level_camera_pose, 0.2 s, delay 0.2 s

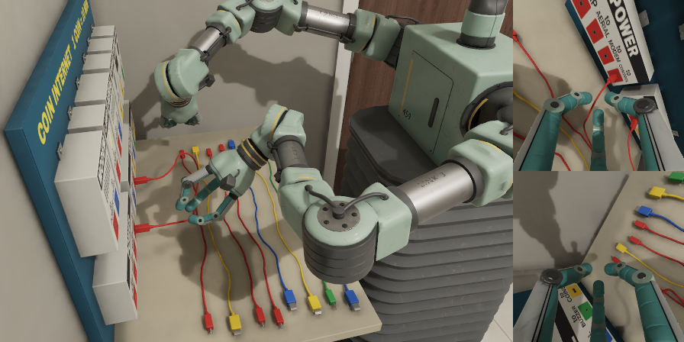R -197 510 949, -15 73 67, 16 69 -71, 23, tips 0 -20 147, 16 9 146, -17 10 146. L -130 530 613, -75 62 -23, -59 -78 -19, 23, tips 0 19 147, 17 -10 146, -17 -10 146. Base. Camera 1504, 0 58 81, 100 0 0
R451628487485573567516569429023t500500500i500500500m500500500 L467632403425562477441422481023t500500500i500500500m500500500 B500500500

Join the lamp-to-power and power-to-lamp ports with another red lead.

R451634486486578561517563424023t500501500m501499500 L472635398446575461439434457023
